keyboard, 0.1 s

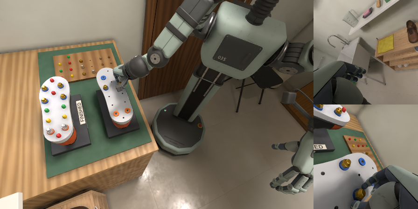R -73 549 431, 0 100 0, -68 0 73, 16, tips 13 20 105, 13 60 105, 5 37 60, -8 34 54. L 350 358 75, 0 100 0, 38 0 92, 81, tips 13 10 103, 18 -89 104, 3 -89 105, -11 -90 102. Base. Camera 737, 13 84 52, 99 -15 0

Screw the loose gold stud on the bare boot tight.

R> q9 x1
